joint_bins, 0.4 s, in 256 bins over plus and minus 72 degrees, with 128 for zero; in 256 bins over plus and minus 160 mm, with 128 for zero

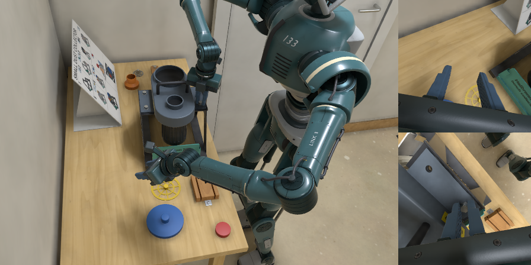R joints 101 30 -117 128 -98 69 -142, 317 -99 222, 4 -3 -100, -86 51 -5, 12. L joints 70 52 -95 97 -113 25 9, 550 153 186, 51 -51 -69, -71 -71 0, 45. Torso joints 491. Base. Camera 598 860 1084, -20 -67 -72, -97 22 6

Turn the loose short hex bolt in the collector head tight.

125 129 131 128 127 131 198 19 128 128 128 128 128 128 128 104 127 128 128 128
